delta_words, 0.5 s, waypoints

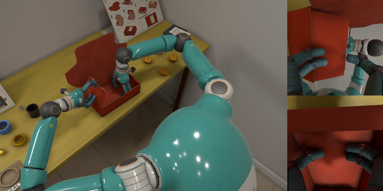R -77 881 741, -10 99 -4, 68 4 -73, 43, tips 0 -31 130, 12 29 128, -12 29 130. L -176 765 640, 55 37 75, 28 -93 25, 40, tips 0 32 130, 12 -28 131, -12 -23 128. Base. Camera 883, 4 78 63, 100 -5 0

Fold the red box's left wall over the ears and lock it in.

R right 2 down 21 away 1 tipaway 1 open 15t500499500i500514510m500513506 L left 15 down 29 near 11 tipnear 1 tipleft 1 open 2t500498500i500500500m500491504 B500500500
